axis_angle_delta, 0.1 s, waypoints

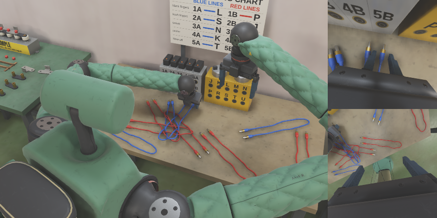R 628 -129 367, 0 0 -100, 0 -100 0, 110. L 816 181 15, 43 8 -90, 18 -98 0, 34. Base. Camera -256 -527 1076, 58 49 -65, 62 -78 -3

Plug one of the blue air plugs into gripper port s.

right position: 0.0 0.0 0.0
left position: 0.0 0.0 -0.1; rotation: 0.15 -0.91 0.40 0.5; gripper: 0.0
base: 0.0 0.0 0.0
